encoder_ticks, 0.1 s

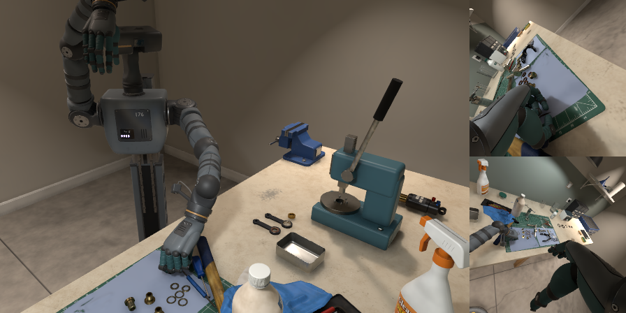R joints 159 -4 -107 37 -56 105 -140, 382 13 456, 0 0 -100, 100 0 0, 96, tips 15 -12 123, 21 106 124, 4 106 125, -13 107 122, -28 104 102. L joints 77 19 -51 29 77 -63 -46, 657 179 -2, 8 3 -100, -71 70 -4, 2, tips 18 -34 106, 19 -60 107, 6 -43 74, -10 -40 67, -21 -39 60. Torso joints 684. Camera 1330 239 619, -90 10 -42, 10 99 2
3860,2006,828,2470,1415,3238,458,96,15,-12,123,21,106,124,4,106,125,-13,107,122,-28,104,102,2929,2264,1468,2378,2927,1331,1519,2,18,-34,106,19,-60,107,6,-43,74,-10,-40,67,-21,-39,60,684

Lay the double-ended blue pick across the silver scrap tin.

3857,2005,827,2466,1414,3238,456,96,15,-12,123,21,106,124,4,106,125,-13,107,122,-28,104,102,2928,2258,1469,2367,2926,1333,1512,3,18,-34,106,18,-60,108,6,-43,74,-10,-41,66,-21,-39,60,684
